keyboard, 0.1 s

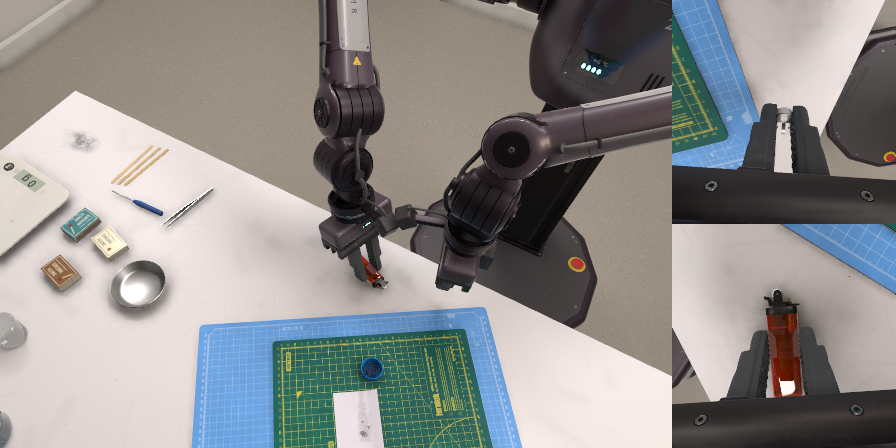R 75 749 415, 23 93 -28, -77 0 -64, 22. L 190 708 376, -2 100 2, 27 -2 96, 10. Camera 765, 3 83 56, 100 -3 0

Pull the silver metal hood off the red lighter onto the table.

R> x22 L> d1 f11 s1 x10
